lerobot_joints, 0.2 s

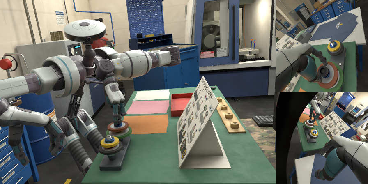R joints -12 94 54 80 127 -92 -74, 583 -656 226, 0 -1 -100, 32 95 -1, 58, tips 21 18 154, 30 97 155, 6 97 155. L joints 125 10 -88 124 58 -91 90, 507 -222 144, 0 0 -100, -92 40 0, 11, tips 1 -35 153, 43 -78 155, 9 -55 88. Torso joints 386. Base. Camera 1184 -946 546, -57 77 -28, 82 57 -11
{"right_j1.pos": -12.0, "right_j2.pos": 94.3, "right_j3.pos": 54.0, "right_j4.pos": 80.2, "right_j5.pos": 126.9, "right_j6.pos": -92.1, "right_j7.pos": -73.7, "right_grip.pos": 49, "right_thumb_x.pos": 21.5, "right_thumb_y.pos": 18.3, "right_thumb_z.pos": 153.6, "right_index_x.pos": 30.3, "right_index_y.pos": 97.3, "right_index_z.pos": 154.9, "right_middle_x.pos": 5.7, "right_middle_y.pos": 97.1, "right_middle_z.pos": 154.8, "left_j1.pos": 124.7, "left_j2.pos": 10.2, "left_j3.pos": -87.7, "left_j4.pos": 124.2, "left_j5.pos": 58.0, "left_j6.pos": -90.8, "left_j7.pos": 90.4, "left_grip.pos": 9, "left_thumb_x.pos": 0.6, "left_thumb_y.pos": -35.4, "left_thumb_z.pos": 153.4, "left_index_x.pos": 42.5, "left_index_y.pos": -77.6, "left_index_z.pos": 154.8, "left_middle_x.pos": 8.8, "left_middle_y.pos": -55.5, "left_middle_z.pos": 87.8, "t1.pos": 386.1, "forward.pos": 0.0, "left.pos": 0.0, "turn_left.pos": 0.0}

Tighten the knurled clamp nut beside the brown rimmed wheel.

{"right_j1.pos": -12.0, "right_j2.pos": 94.2, "right_j3.pos": 54.0, "right_j4.pos": 80.2, "right_j5.pos": 126.9, "right_j6.pos": -92.1, "right_j7.pos": -73.7, "right_grip.pos": 49, "right_thumb_x.pos": 21.5, "right_thumb_y.pos": 18.1, "right_thumb_z.pos": 153.7, "right_index_x.pos": 30.2, "right_index_y.pos": 97.5, "right_index_z.pos": 154.9, "right_middle_x.pos": 5.7, "right_middle_y.pos": 97.1, "right_middle_z.pos": 154.8, "left_j1.pos": 124.7, "left_j2.pos": 10.2, "left_j3.pos": -87.7, "left_j4.pos": 124.2, "left_j5.pos": 58.0, "left_j6.pos": -90.8, "left_j7.pos": 90.4, "left_grip.pos": 21, "left_thumb_x.pos": 19.6, "left_thumb_y.pos": -25.4, "left_thumb_z.pos": 153.4, "left_index_x.pos": 24.5, "left_index_y.pos": -86.6, "left_index_z.pos": 154.8, "left_middle_x.pos": 8.8, "left_middle_y.pos": -55.5, "left_middle_z.pos": 87.9, "t1.pos": 386.1, "forward.pos": -0.1, "left.pos": 0.0, "turn_left.pos": 0.0}
